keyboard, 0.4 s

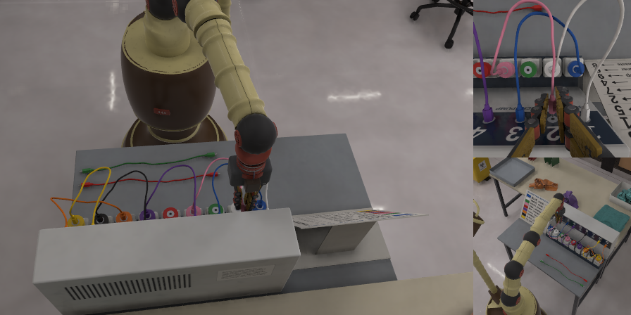R 94 960 523, 0 100 -3, 99 0 17, 13. Base. Camera 1904, 7 82 57, 100 -8 0

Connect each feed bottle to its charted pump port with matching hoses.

> d3 f7 s11 e1 x13
